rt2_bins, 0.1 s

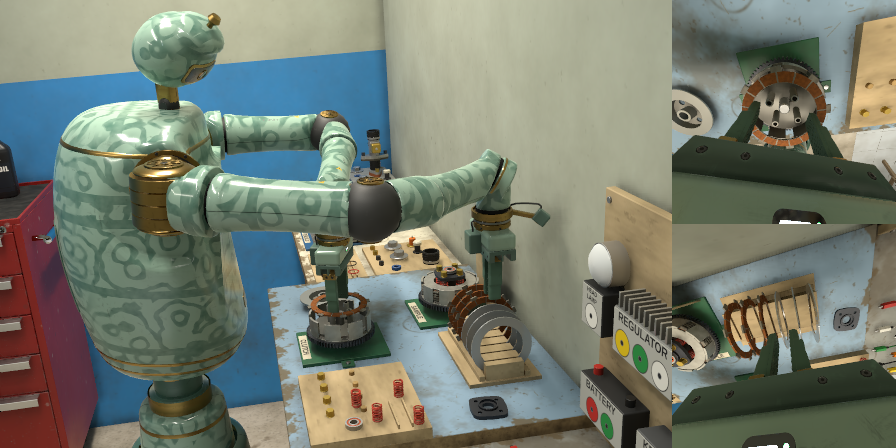R 591 -185 986, 0 0 -100, -2 -100 0, 16. L 332 -40 939, 0 0 -100, -38 -92 0, 64. Base. Camera 186 -1340 1519, 11 94 -31, 99 -14 -7

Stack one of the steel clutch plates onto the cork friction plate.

0 128 128 127 127 128 127 217 128 128 128 128 128 128 99 128 128 128
